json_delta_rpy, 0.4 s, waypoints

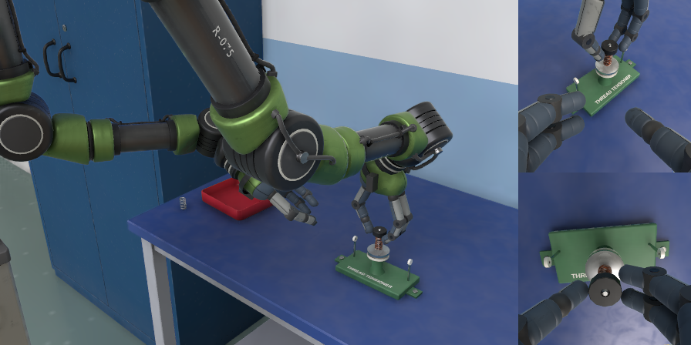R 590 -153 109, 0 -1 -100, 12 -99 1, 26, tips 0 -23 145, 12 20 145, -12 21 146. L 489 -60 152, 59 -52 -62, -66 -75 0, 34, tips 0 26 146, 12 -25 146, -12 -25 146. Base. Camera -198 -751 708, 57 69 -44, 76 -65 -3

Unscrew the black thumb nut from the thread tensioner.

{"right": {"position": {"x": 1.6, "y": 0.3, "z": 1.0}, "rotation": {"roll": 0.2, "pitch": -0.2, "yaw": -58.7}, "grip": 0.25, "thumb": {"thumb_x": 0.0, "thumb_y": -2.7, "thumb_z": 1.0}, "index": {"index_x": 0.0, "index_y": 3.4, "index_z": 1.0}, "middle": {"middle_x": 0.0, "middle_y": 3.1, "middle_z": 1.0}}, "left": {"position": {"x": 0.2, "y": 0.1, "z": -0.1}, "thumb": {"thumb_x": 0.0, "thumb_y": -0.6, "thumb_z": -0.6}, "index": {"index_x": 0.0, "index_y": -0.1, "index_z": 0.0}, "middle": {"middle_x": 0.0, "middle_y": -0.1, "middle_z": 0.0}}, "base": {"forward": 0.1, "left": -0.1, "turn_left": 0.0}}
